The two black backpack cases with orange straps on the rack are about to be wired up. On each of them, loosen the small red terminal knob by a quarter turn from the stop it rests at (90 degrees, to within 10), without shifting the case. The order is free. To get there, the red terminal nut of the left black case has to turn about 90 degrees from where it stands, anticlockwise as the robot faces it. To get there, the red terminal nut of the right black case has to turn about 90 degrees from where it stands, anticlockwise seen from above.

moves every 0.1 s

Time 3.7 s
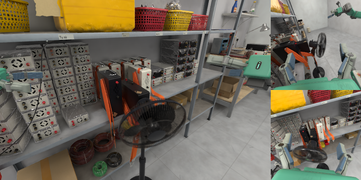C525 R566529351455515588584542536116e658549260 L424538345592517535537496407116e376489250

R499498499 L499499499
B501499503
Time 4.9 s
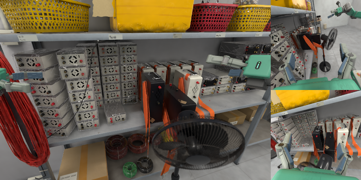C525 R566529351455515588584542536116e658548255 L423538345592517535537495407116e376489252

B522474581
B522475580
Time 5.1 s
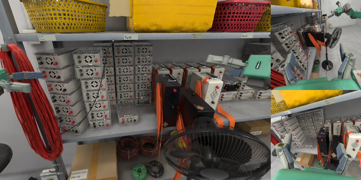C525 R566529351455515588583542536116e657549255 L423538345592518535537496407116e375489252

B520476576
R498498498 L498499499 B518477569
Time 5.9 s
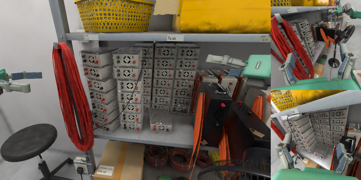C525 R565529350455515588584542536116e657548260 L423538344592517535537495407116e375489249

hold
hold
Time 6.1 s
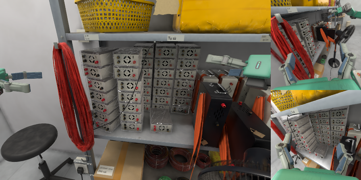C525 R565529350455515588584542536116e657548261 L423538345592517535537495407116e375489249

hold
hold
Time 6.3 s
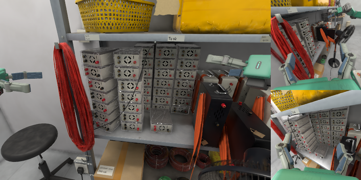C525 R565529350455515588584542536116e658548261 L423538345592517535537495407116e376489249

hold
hold
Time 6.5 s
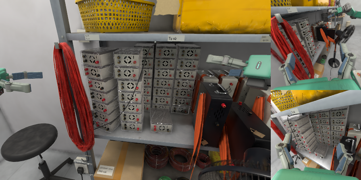C525 R566529351455515588584542536116e658549261 L423538345592517535536495407116e376489250

hold
hold
R508507496498500498460
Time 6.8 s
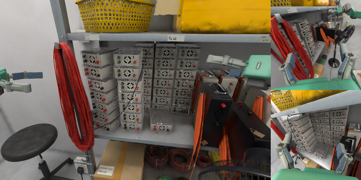C525 R566529351455515588584542536116e658549260 L424538345592517535537495407116e376489250

R518516494496500495460
R528526493492499492460
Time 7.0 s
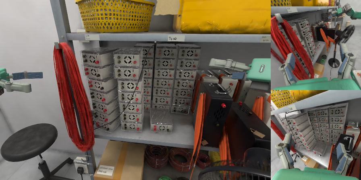C525 R569532350455519587585540535116e658553257 L424538345592517535536495407116e376489250

R534531494489499490500
R535533496486498488500
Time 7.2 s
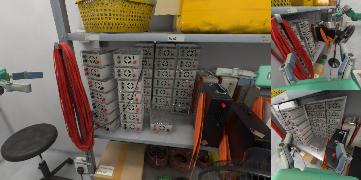C525 R576539349456529585587537533106e659559253 L424538345592517535536495407116e376489250

R534532498486498487460
R531530500486498486460
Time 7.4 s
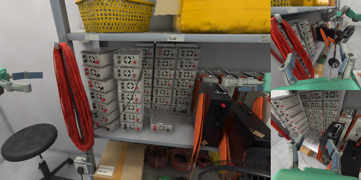C525 R583546348458541581590532531066e659562250 L424538345592518535536495407116e376489250

R530528502486498486460
R528525504487498485500
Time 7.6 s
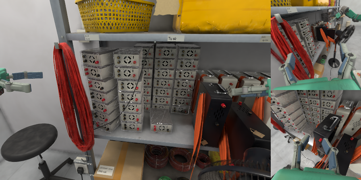C525 R590553349461553575592526529028e659562249 L424538345592517535536495407116e376489250

R527524506487499485500
R526523508488500484500
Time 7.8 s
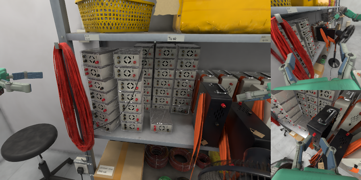C525 R596558350466563570594519528026e659560250 L423538345592517535537495407116e376489250

R526522510488501484500
R525521512489501484500
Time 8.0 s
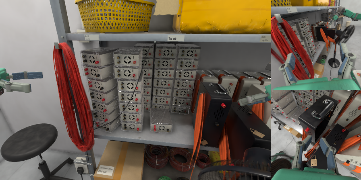C525 R601563352474573564596511527026e659557253 L423538345592517535537495407116e376489250

R524519515490502484500
R523518519490502483500
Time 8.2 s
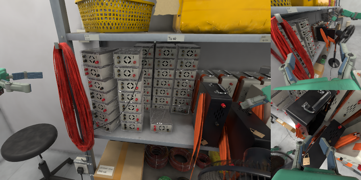C525 R607568355483580558597502526026e658553256 L423538345592518535537495407116e376489250

R523517523490503483500
R521516528491503484500
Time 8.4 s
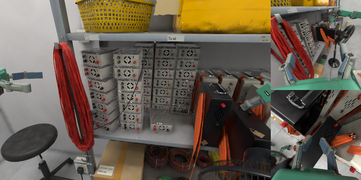C525 R612572360494585552597492524026e657548262 L423538345592517535537495407116e376489250

R519514531492503486500
R515509530495502490500
